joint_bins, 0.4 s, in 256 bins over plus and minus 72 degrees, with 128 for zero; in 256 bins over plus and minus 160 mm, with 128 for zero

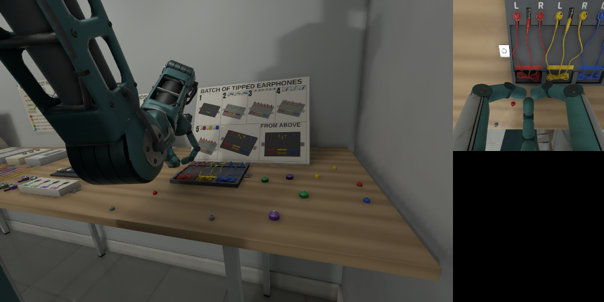R joints -69 13 105 29 -89 138, 176 397 55, 0 0 -100, 47 -88 0, 9, tips 0 -13 136, 11 6 136, -11 7 137. Torso joints 685. Base. Camera 195 -172 255, 20 93 -30, 97 -24 -10

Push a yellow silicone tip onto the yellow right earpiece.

127 127 121 122 140 135 16 128 128 128 128 128 128 128 128 128 128 128 128 128
